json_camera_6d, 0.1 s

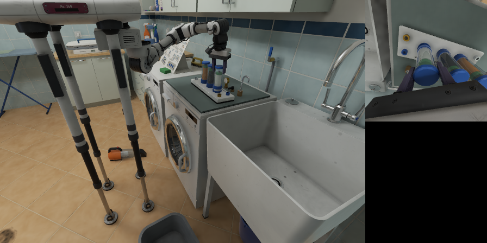R 208 -293 997, 11 75 65, -78 -34 53, 53. Base. Camera 1307, -1 -85 -53
{"arm": {"position": [0.208, -0.293, 0.997], "rotation": [-0.620, 0.559, -0.550, -0.777, -0.344, 0.527], "gripper": 0.053}, "base": [0.000, 0.000, 0.000]}

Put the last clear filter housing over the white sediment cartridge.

{"arm": {"position": [0.208, -0.293, 0.997], "rotation": [-0.620, 0.559, -0.550, -0.777, -0.343, 0.527], "gripper": 0.065}, "base": [0.000, 0.000, 0.000]}
